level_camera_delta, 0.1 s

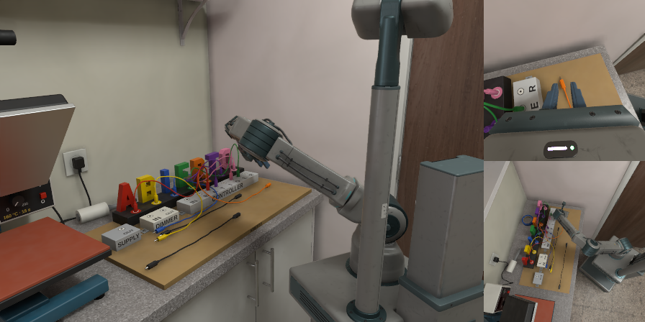R 79 443 1435, 46 77 44, 69 0 -72, 24. Base. Camera 568, -1 29 96, 100 2 0

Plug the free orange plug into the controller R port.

R503535502510488491500 B500500500
